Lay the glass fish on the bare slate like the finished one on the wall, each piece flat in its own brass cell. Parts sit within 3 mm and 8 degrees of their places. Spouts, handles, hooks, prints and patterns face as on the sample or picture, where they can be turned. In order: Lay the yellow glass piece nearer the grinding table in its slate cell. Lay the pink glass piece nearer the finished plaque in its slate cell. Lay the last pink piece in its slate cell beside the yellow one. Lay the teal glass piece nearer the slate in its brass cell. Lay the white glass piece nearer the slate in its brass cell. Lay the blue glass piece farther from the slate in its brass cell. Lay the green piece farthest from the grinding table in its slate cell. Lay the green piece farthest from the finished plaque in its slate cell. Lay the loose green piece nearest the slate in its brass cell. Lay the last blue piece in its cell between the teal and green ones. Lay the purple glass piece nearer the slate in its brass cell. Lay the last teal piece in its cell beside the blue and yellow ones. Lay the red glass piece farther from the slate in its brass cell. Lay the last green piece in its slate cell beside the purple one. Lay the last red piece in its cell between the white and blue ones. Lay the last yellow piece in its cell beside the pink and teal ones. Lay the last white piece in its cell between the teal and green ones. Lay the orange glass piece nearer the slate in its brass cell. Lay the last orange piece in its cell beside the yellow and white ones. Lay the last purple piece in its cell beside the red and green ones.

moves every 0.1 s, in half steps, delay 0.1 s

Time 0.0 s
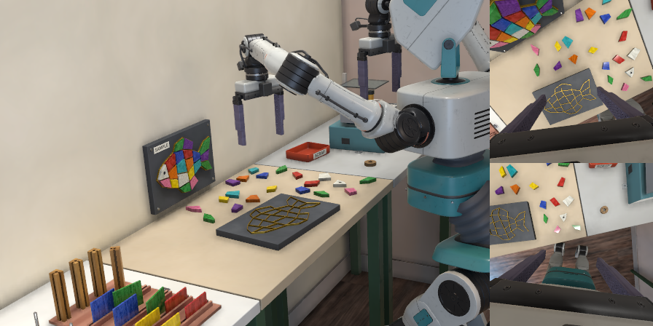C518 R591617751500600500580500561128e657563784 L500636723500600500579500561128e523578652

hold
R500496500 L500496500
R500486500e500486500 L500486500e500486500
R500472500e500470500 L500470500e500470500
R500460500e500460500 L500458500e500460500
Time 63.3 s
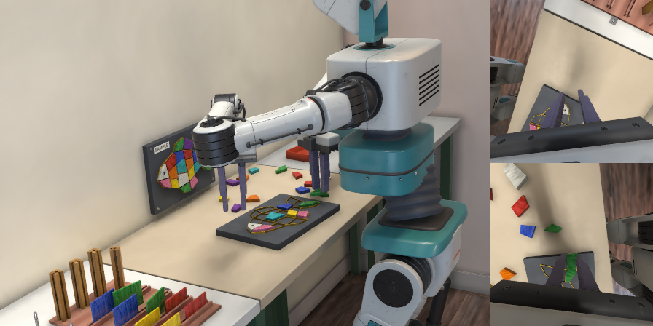C518 R538679719501600500564500423027e568597784 L475661650500600500401500489034e480595572

R454500411500494500500 L418472404500440500500
R454500411501494502500 L419474406498440501500
R458500418499494503500 L426476414497444499500
R464500426498496501500 L435476425498450501500
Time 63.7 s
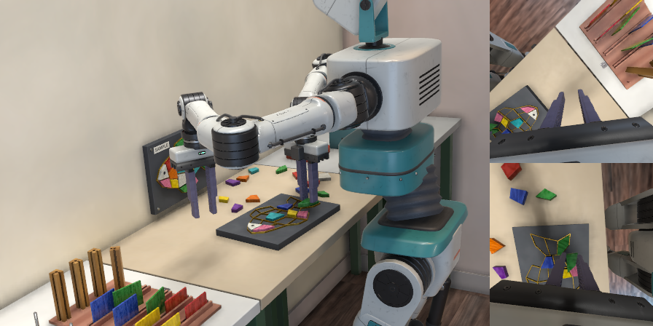C518 R528679700500600501567500426027e549600768 L458655630500600501416501446034e489592560

R473502442498496501500 L448482440498460501500
R479502457 L462486455498470501500
R487504473498498501500 L474492471498482501500
R491506484 L485496483498490501500
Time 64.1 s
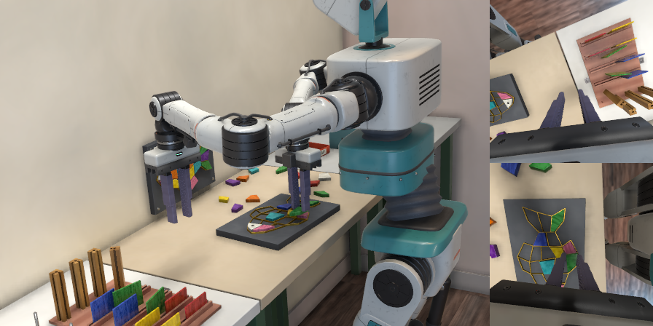C518 R522679688500600500569500427027e543601759 L447651617500600500434500425034e492591557

R496508493 L493498492
R499506498 L496498498500498500500
R500504500
R500504500
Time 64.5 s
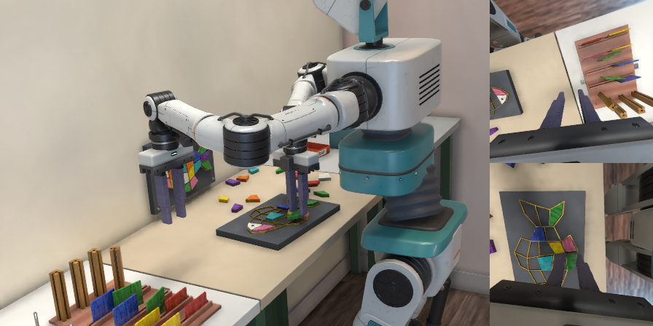C518 R521681687500600500569500427027e542602758 L446651616500600500436500423034e492591557

hold
hold
hold
R500504500
R501510502
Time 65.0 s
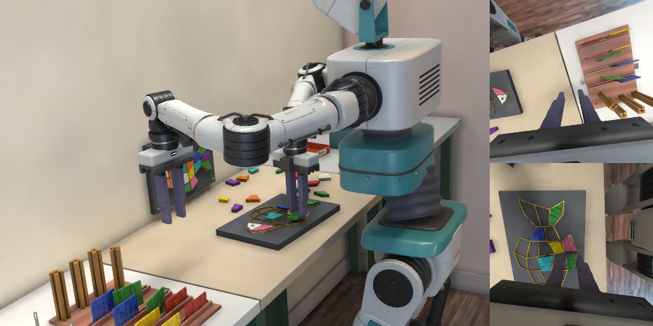C518 R521681687500600500569500427027e542602758 L446651616500600500436500423034e492591557

R501512502
R500512500
R499508498
R500504500
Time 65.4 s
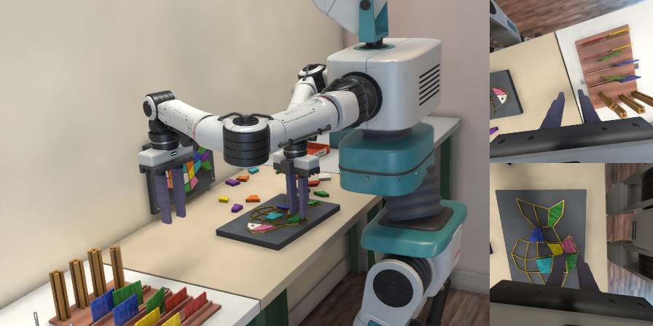C518 R522684687500600500569500428027e543604758 L446651616500600500436500423034e492591557

hold
hold
R500500500
hold
R500500500502500499510
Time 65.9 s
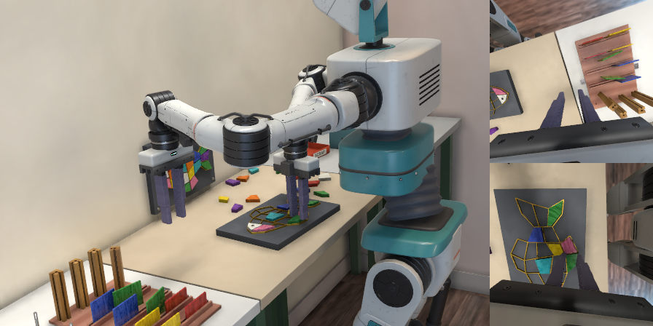C518 R522684687500600500569500427027e543604758 L446651616500600500436500423034e492591557

R500500500502500499508
hold
hold
hold
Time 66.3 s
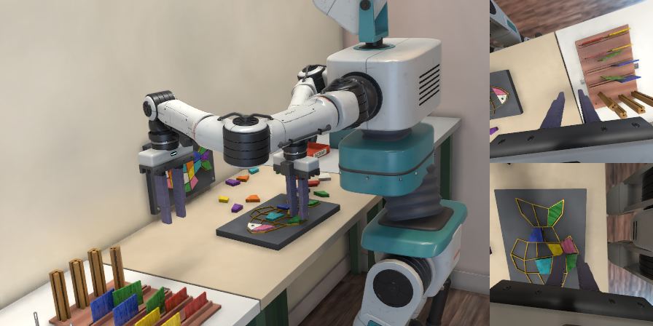C518 R522684687501600501569500428035e542604758 L446651616500600500436500423034e492591557

hold
hold
R500494500500498500500
R502488503500496500500
R507484519498486501500e509478520
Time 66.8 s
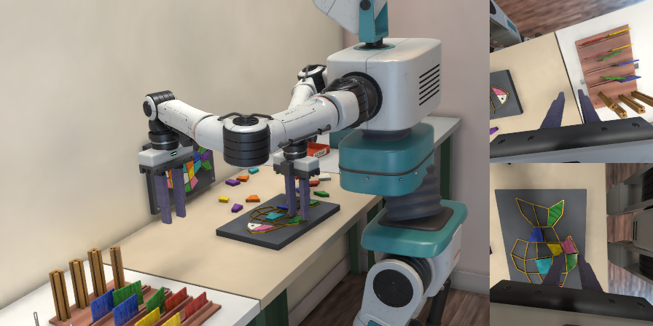C518 R522683687500600501570500428035e542603758 L446651616500600500436500423034e492591557

R513484539498472501500e521476536
R524488565500454500500e539474558
R535492586502438499500
R540496604502426499500 L500500500
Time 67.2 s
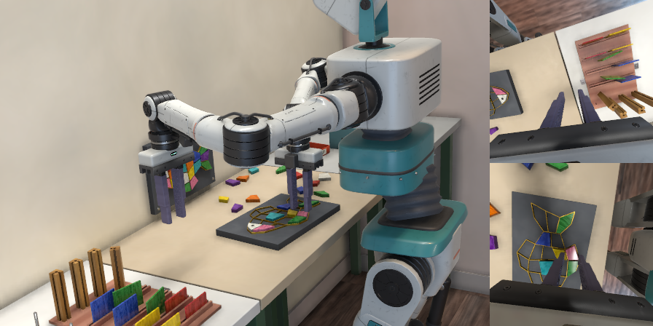C518 R527680700500600500589500455035e550597770 L446651616500600500436500423034e492591557

R544498614500418500500
R545500620500414500500
R544500618502414499500
R541500608502420499500
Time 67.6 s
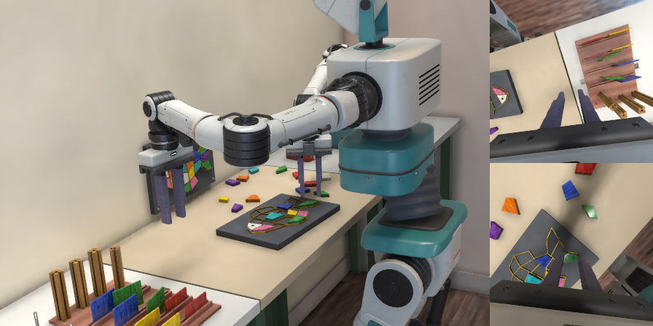C518 R535680723499600500600501508035e574591788 L446651616500600500436500423034e492591557

R536502597502430499500e603476537
R530504578502444499500
R522508557502456499500
R512512537502472499500
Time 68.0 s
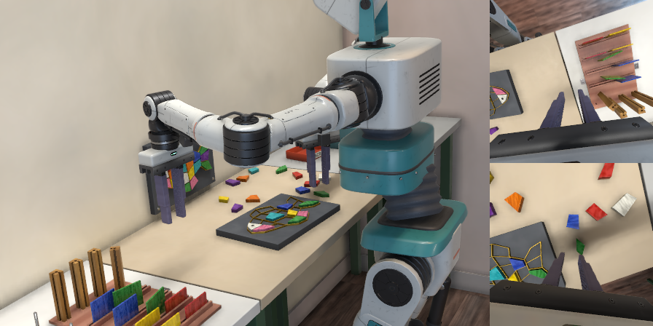C518 R542680742499600499585501553035e593588794 L446651616500600500436500423034e492591557

R506516522502484499500
R504520511502492499500
R503518505
R501514502
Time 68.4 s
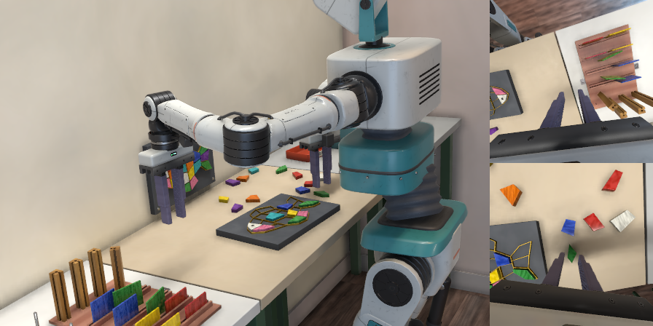C518 R544684746500600500578500562035e595589794 L446651616500600500436500423034e492591557

R500510500
hold
hold
hold
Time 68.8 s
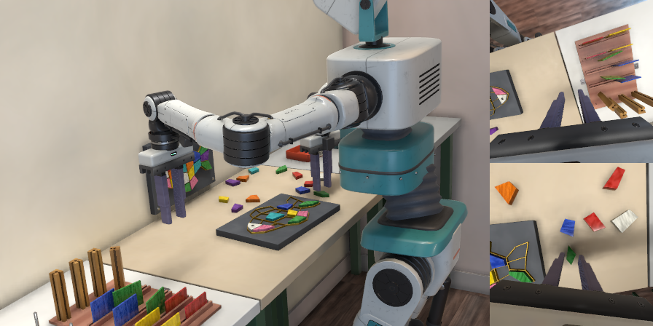C518 R544686746500600500578500562035e595590794 L446651616500600500436500423034e492591557

R500508500
R500514500
R500516500
R500516500
R500512500
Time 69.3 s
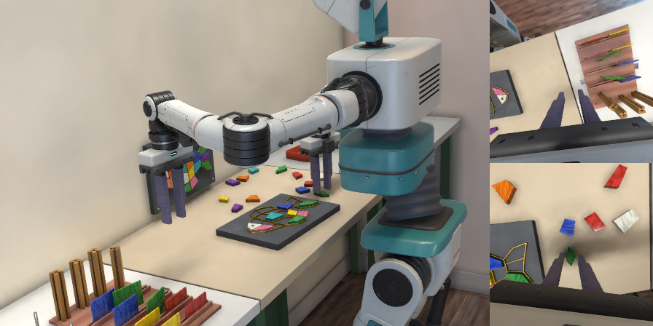C518 R544689746500600500578500562035e594592794 L446651616500600500436500423034e492591557

R500506500
hold
hold
hold
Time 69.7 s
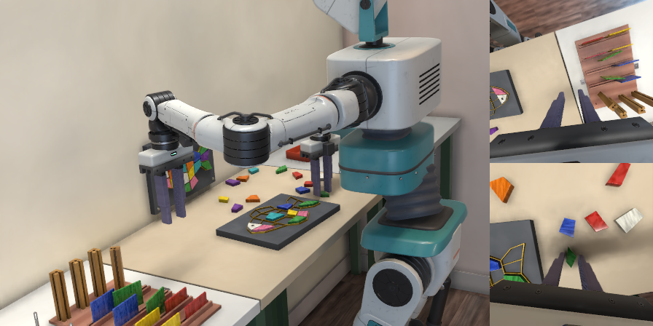C518 R544690746500600500578500562035e594592794 L446651616500600500436500423034e492591557

R498500501498500501483
hold
R500500500
hold
hold
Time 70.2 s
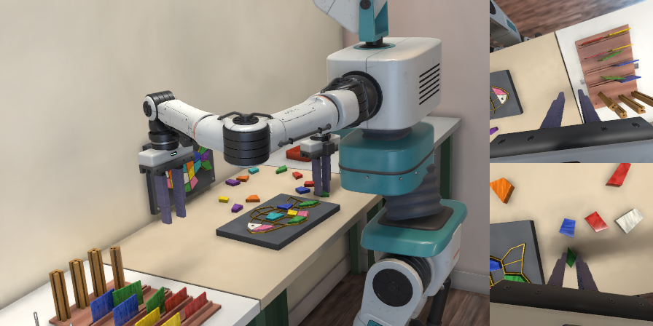C518 R544690746499600500578501562023e594592794 L446651616500600500436500423034e492591557

hold
R500492500500500500494
R500478500
R491464493500506500500
R481454483502512499500
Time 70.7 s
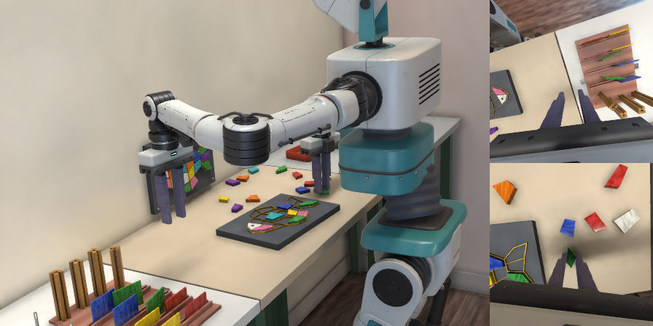C518 R543684745499600500580501560023e595590794 L446651616500600500436500423034e492591557

R464458470502522499500e450476490
R444472456499532498500
R428486445497542499500
R420494436500548500500
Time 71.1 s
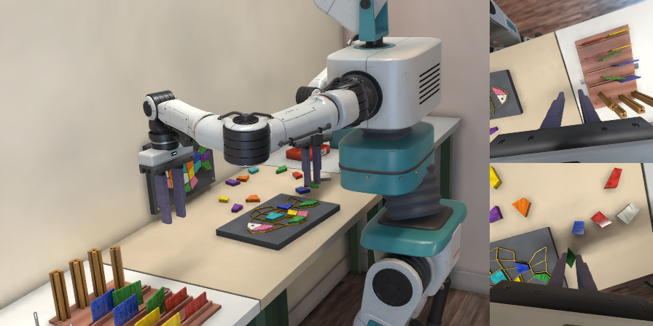C518 R532679737500600500591500541023e580588790 L446651616500600500436500423034e492590557

R416498431501550502500
R414500430499552503500
R416500431499552503500e413508440
R416500431498552501500
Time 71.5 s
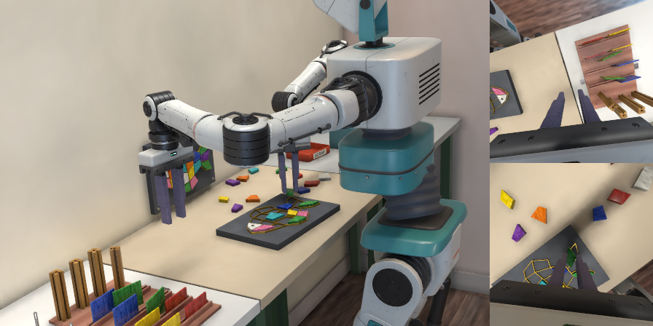C518 R511679720500600501600500499023e558590778 L446651616500600500436500423034e492591557

R418500435498550501500
R423500441499546503500
R437500451499538503500
R452502461499530503500
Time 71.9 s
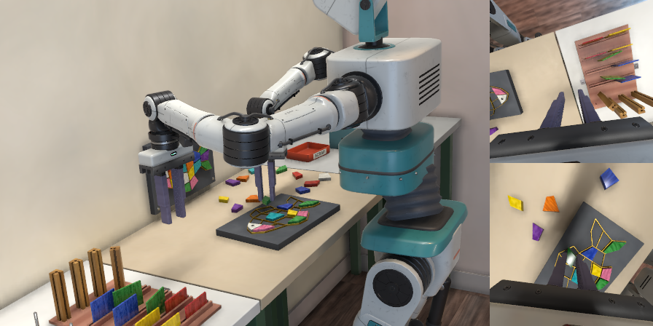C518 R497679708501600500595499469023e545593764 L446651616500600500436500423034e492591557

R466506474499520503500
R479508484501512502500
R489508493500506500500
R495508499
